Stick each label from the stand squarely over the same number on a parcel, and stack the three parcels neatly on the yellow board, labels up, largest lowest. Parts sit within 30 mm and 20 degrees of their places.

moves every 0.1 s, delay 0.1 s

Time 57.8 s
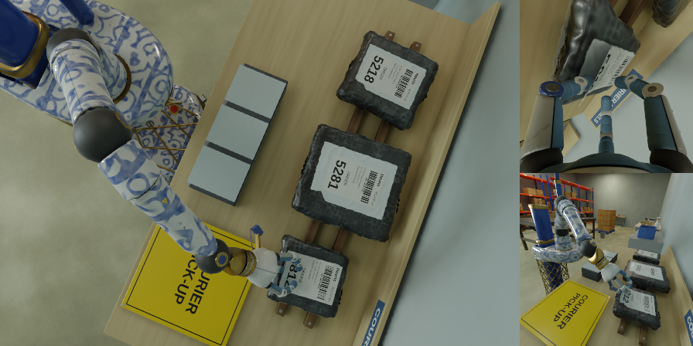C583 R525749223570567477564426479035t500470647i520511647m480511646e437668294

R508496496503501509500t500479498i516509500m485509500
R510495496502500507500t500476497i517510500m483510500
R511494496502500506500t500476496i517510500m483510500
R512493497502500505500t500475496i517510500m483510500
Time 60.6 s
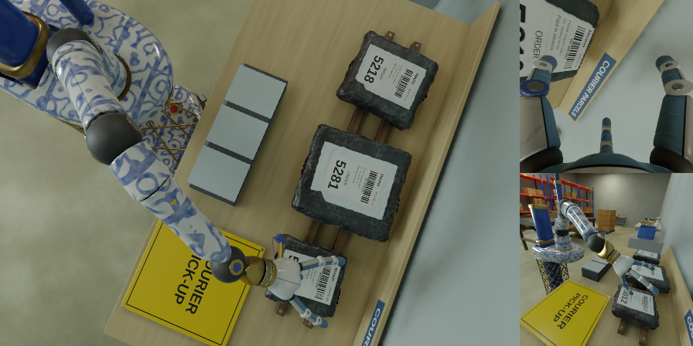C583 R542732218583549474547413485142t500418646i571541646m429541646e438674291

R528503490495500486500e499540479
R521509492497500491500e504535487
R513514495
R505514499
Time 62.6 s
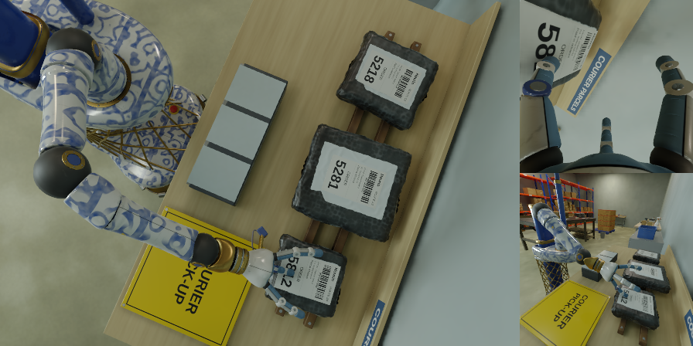C583 R530737221591528471527404492142t500420648i571541646m429541646e413679278

R498491502t500489495
R497481506501500501500t500497498i497498501m503498501
R503480518501500502500t500510501i492495501m508495501
R511486532501500502500t500518502i489493500m511493500
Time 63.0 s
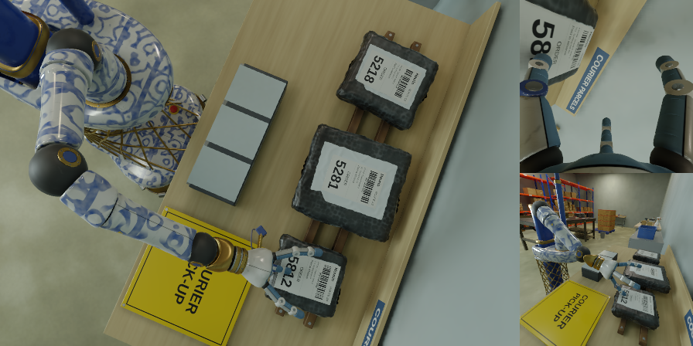C583 R529733222591529471528404491142t500412644i571541646m429541646e412675280

R518494541501501503500t500515502i491494500m509494500
R520499544501501503500t500503501i497498501m503498501
R521500546501501503500t500513503i482490503m518490503
R521500545501501504500t500498500i499500500m501500500
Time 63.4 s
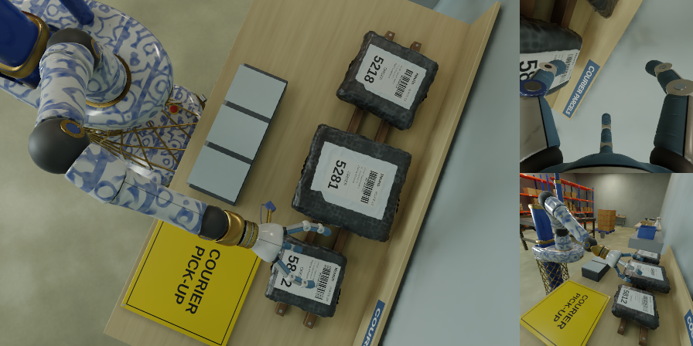C583 R536730239590533471531406489123t500429647i560534647m440534647e419664289

R522500546501501504500t500500499
R521500546501501503500t500497498i503502498m498501498
R521500546501501503500t500514501i483490500m517490500
R521500546501502503500t500502499i502501499m498501499
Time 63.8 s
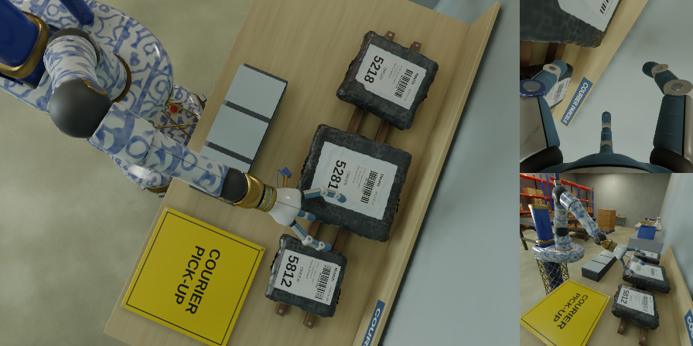C583 R545730259588538470535407488118t500430647i557533648m443533648e431656304

R521500546501502504500
R520500544501501504500
R517500537
R512500527501501502500
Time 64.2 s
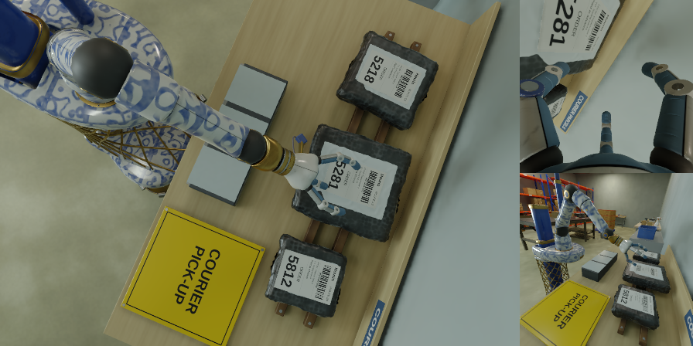C583 R554730280585543469540410486117t500433646i557533647m443533647e443651322

R506500513
R502500504
R500500500
hold
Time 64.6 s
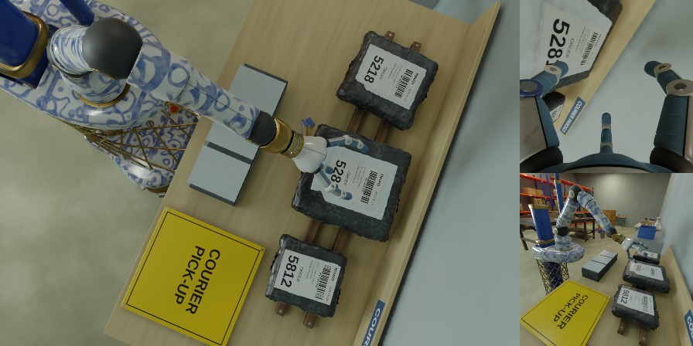C583 R557731286584544469541410485119t500433646i558534647m442534647e444651325

B499500500
B490500500
B475501500
B461501501
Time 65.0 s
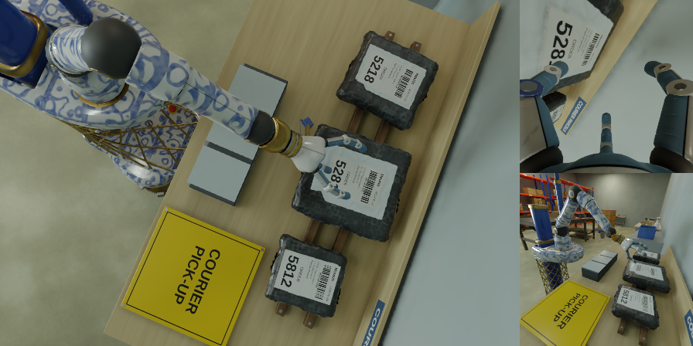C583 R555731286584544469542410485119t500433646i558534647m442534647e443651326

B455501501
B459501500
B472501500
hold
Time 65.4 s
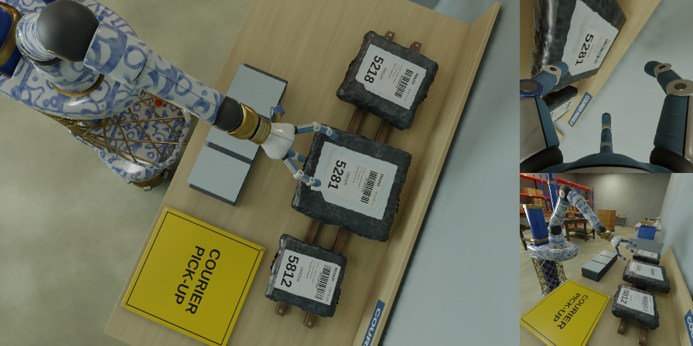C583 R537730294584544469541410485119t500433646i558534647m442534647e427651333

hold
hold
hold
hold
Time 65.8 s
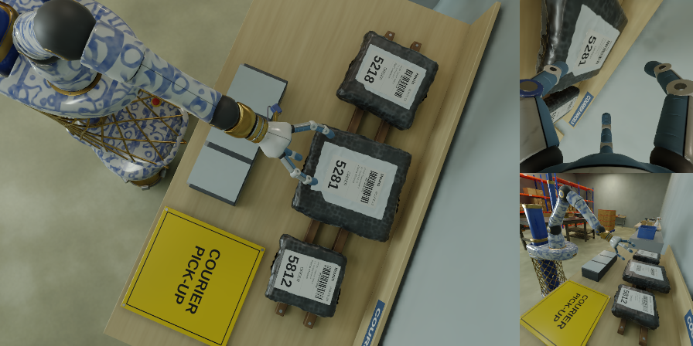C583 R537730294584544469541410485119t500433646i558534647m442534647e424651334

hold
hold
hold
R502515499
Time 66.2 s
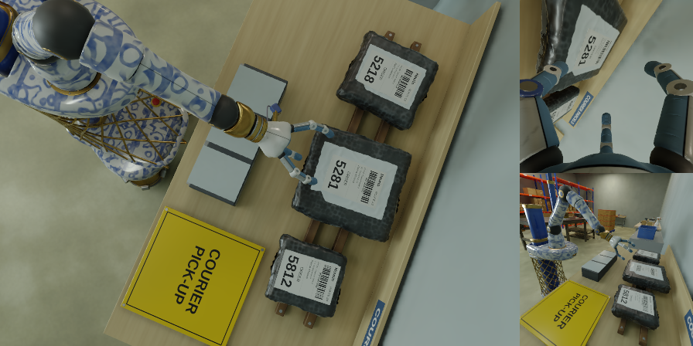C583 R537730294584544469541410485119t500433646i558534647m442534647e424651334

R503531498500500501500
R504539498
R504539499
R503534499
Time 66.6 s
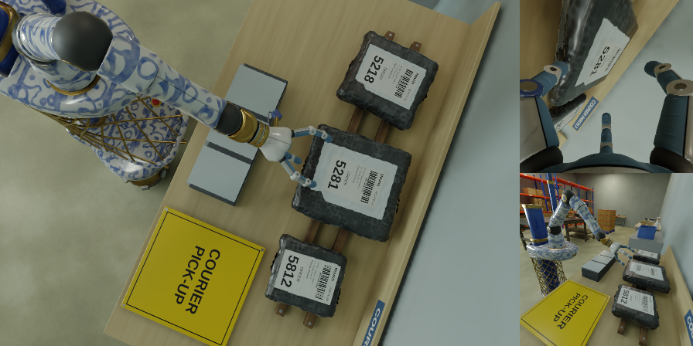C583 R538743294584545469542411485119t500433646i558534647m442534647e429656331

R502530499
R501527499500500499500
R502524499500500498500t500502500i498499500m502499500
R507515498499500496500t500505501i495497501m505497501
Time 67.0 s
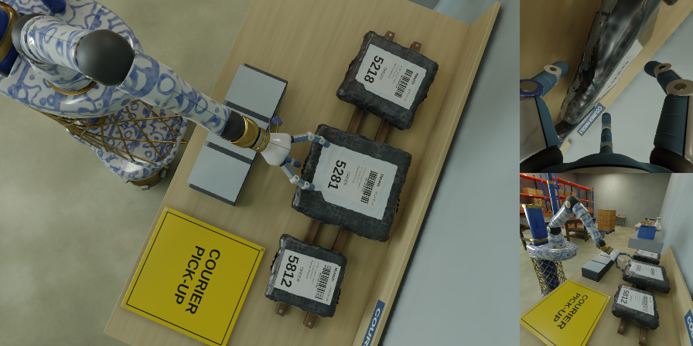C583 R539756293584544469541410485119t500433646i558534647m442534647e436665327

R511506496497500494500t500503500i499499500m502499500
R513503496497500493500t500503501i496497501m505497501
R513502495497500493500t500512501i484491501m516491501
R513502495497500493500t500502500i497498500m503498500
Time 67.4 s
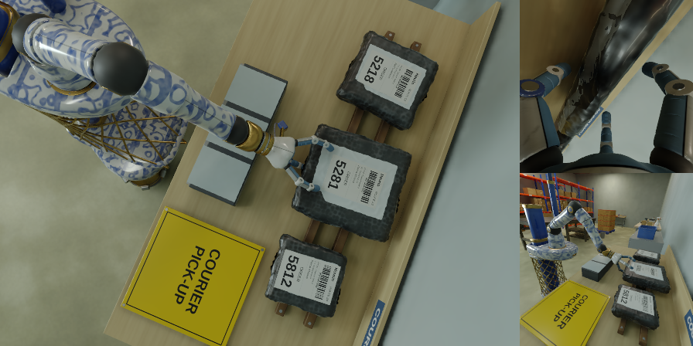C583 R544759292588536467533407488110t500437647i555531647m446531647e440672325

R512502495498500493500t500501499i500500499
R512501496499500495500
R512500496i499500499m501499499
R512499496t500505500i492496499m508495499
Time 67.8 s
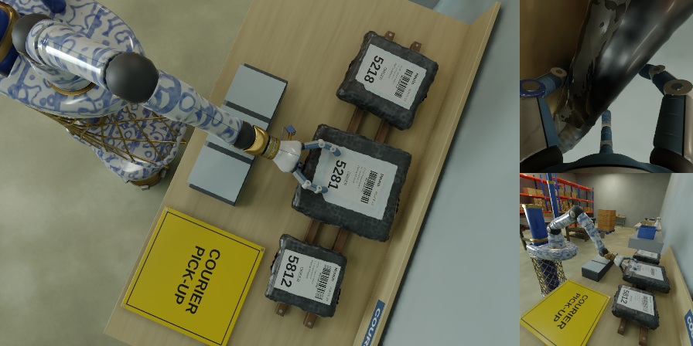C583 R550760289590527466526404490103t500440646i552530647m449529647e443679324

R511500496t500511501i490494500m509495500
R506500497t500503500i490494500m510494500
R502500499t500498500i489494500m511494500
R500500500i490494500m510494500
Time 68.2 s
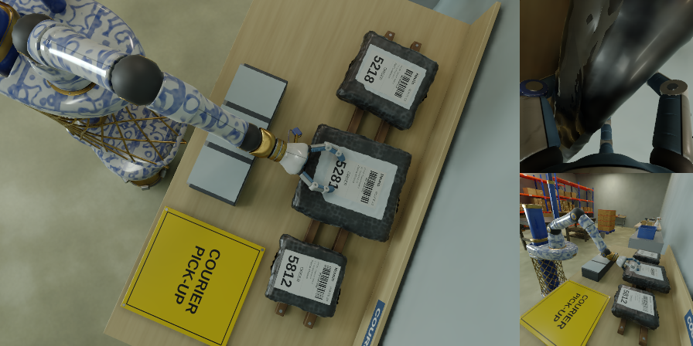C583 R553760288590527466526404490084t500445647i541524647m459524647e445682324

R500501500i490494500m511494500
R500502500i490494500m511494500
Ri490494500m511493500
Ri489493499m511492499
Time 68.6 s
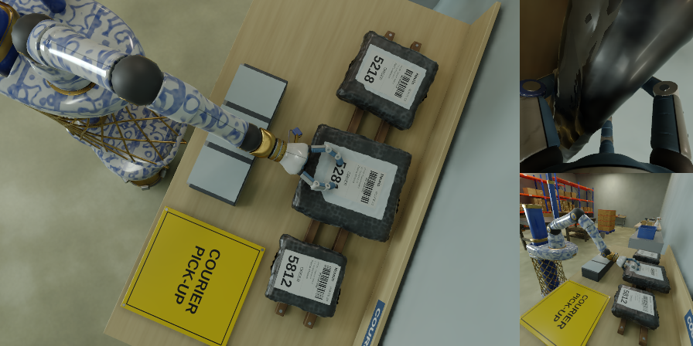C583 R553760288590527466525404490073t500441646i532520647m469520647e445682323

R499503500500500501500i489492499m510492499
Rt500516499i486489494m514489493
Rt500529497i474481485m527481484
Rt500539492i465475474m536475473
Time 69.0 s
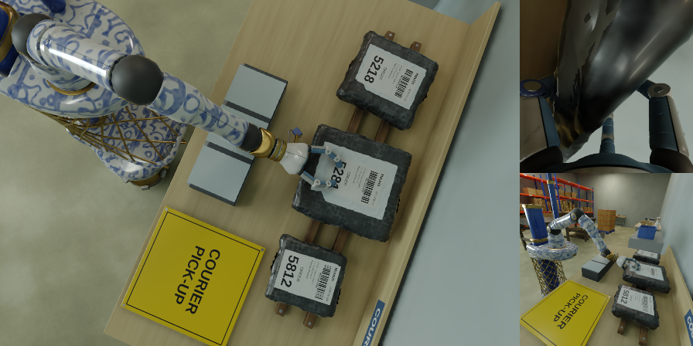C583 R553760288590526466525404491060t500446646i523519647m477519647e445682324

Ri470475477m530475477
Rt500536490i473473479m523473481
R500502500t500535491i482475484m517475484
R500501500501500502500
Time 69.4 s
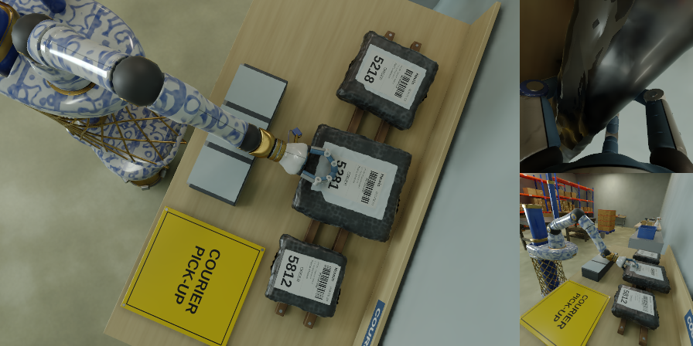C583 R553760288591525466523403491043t500451646i507519640m494519640e445683323

R500497500500500500500
R499491500499500498500
R499486500499500496500
R498483501498500495500
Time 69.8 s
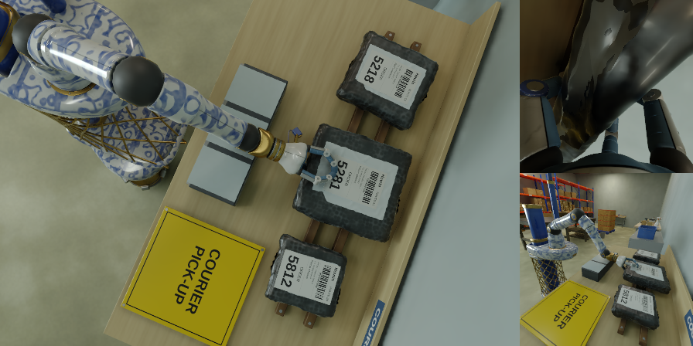C583 R553758288592521466520402493040t500451646i506517641m495517640e445682323

R498480501497500494500
R497475501497500494500
R497467501497500493500m516480484
R496460502497500492500
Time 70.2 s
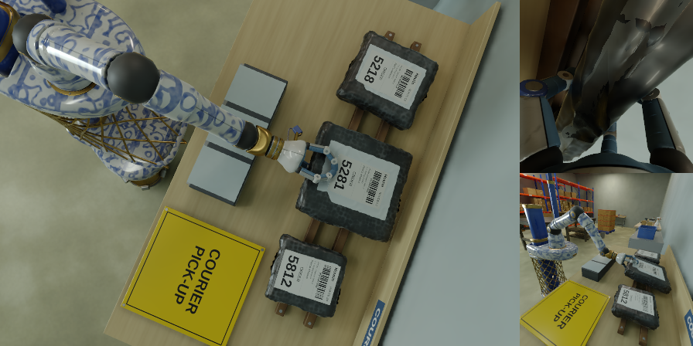C583 R552750288593514465514401495037t500448646i506513641m495513640e443679324

R495457502497500492500
R494459500498500493500
R488462496498500493500
R480467491497500493500
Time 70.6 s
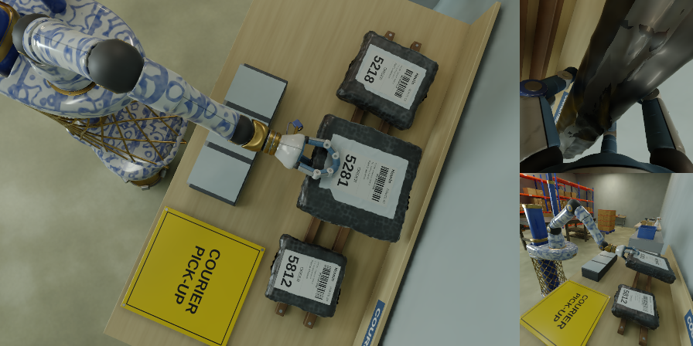C583 R550732289593506465506400498037t500448646i506513641m496513640e439670326

R470478484
R463488478
R459496475
R458497474499501497500
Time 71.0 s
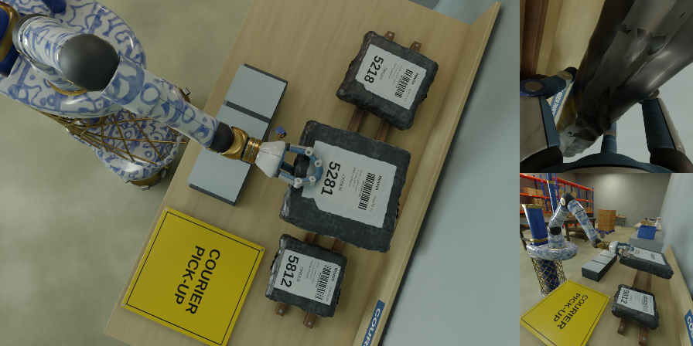C583 R537725281594503465503400500037t500448646i506513641m496513640e430661324

R459498475
R458498474500501498500
R458498474
R459499474
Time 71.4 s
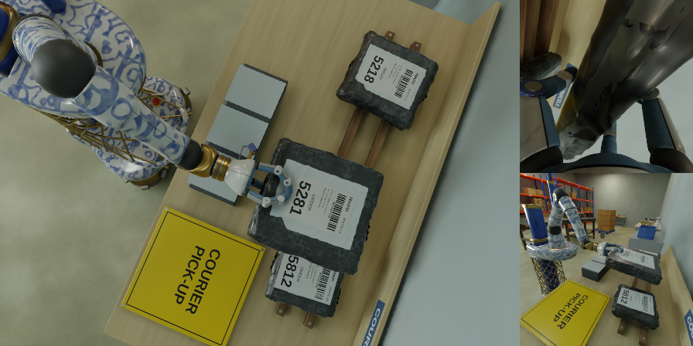C583 R519725270593503464503400499037t500448646i506513641m496513640e421657319

R459499474
R458499474499501498500
R458498474
R458498475
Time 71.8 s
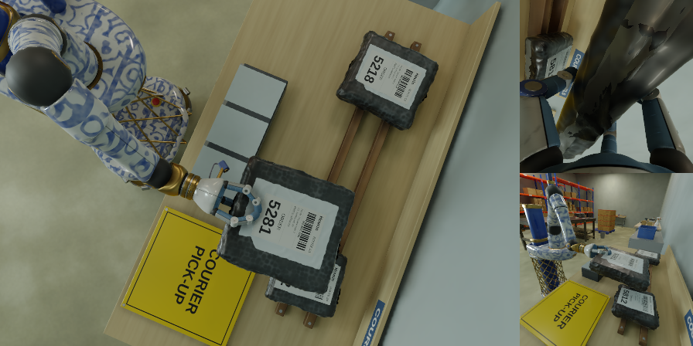C583 R501725259593503463503400499037t500448646i506513641m496513640e413654315

R458498474
R459498475500501498500
R459498475
R458498475
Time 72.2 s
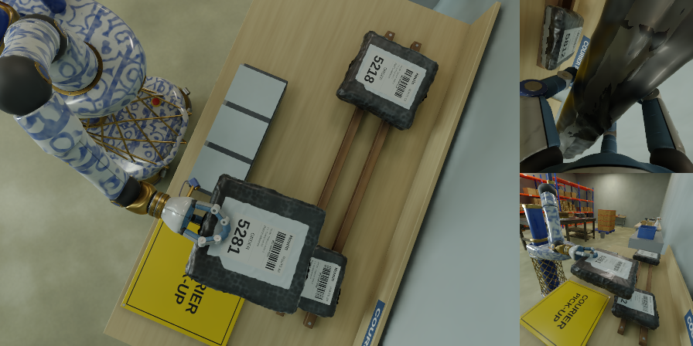C583 R481725247593504463504400498037t500448646i506513641m496513640e403653310

R459498474
R458498474499501499500
R459498475
R459498476
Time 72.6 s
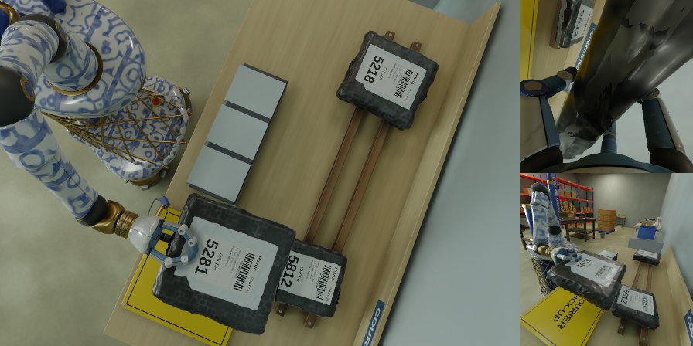C583 R465725237592505462505400498037t500448646i506513641m496513640e398654306

R460498475i484480484
R460498476
R466497480499501498500
R475497485
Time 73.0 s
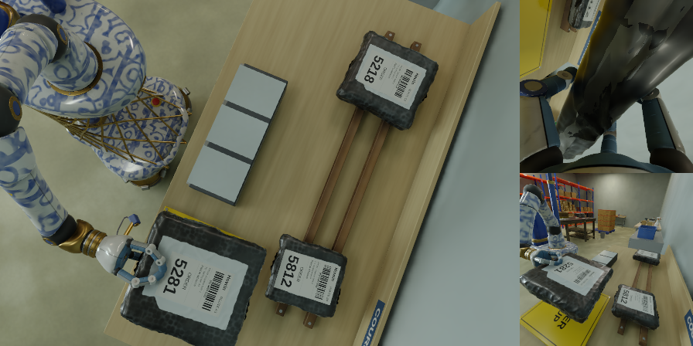C583 R448725226592505462505400498037t500447646i506512641m496512640e391657301

R486498492
hold
hold
R501498501499500497500
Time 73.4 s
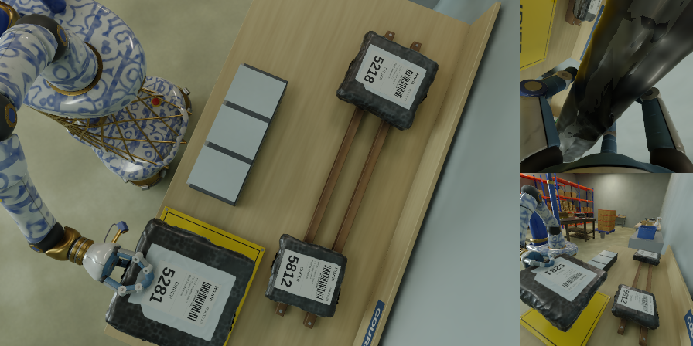C583 R443725223592506462505400498037t500447646i506512641m496512640e388659299

hold
R499500500499500497500
R499513501498500496500
R499528501498500495500
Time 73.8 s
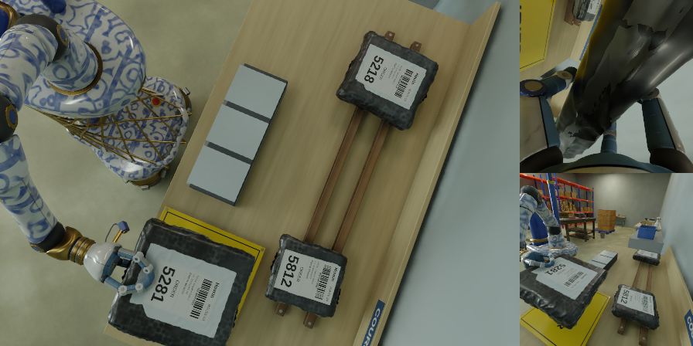C583 R443726223592504462504400499037t500447646i506512641m496512640e388659299

R499538501498500495500
R500539502498500495500
R499539503498500496500
R499536502
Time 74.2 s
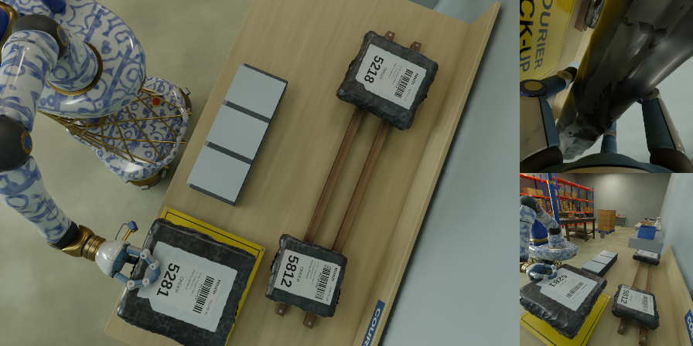C583 R443743224592499462499400500037t500447646i506512641m496512640e388671290

R499527501500499499500
R499519501500499500500
R500514501500500501500
R500512501501501502500
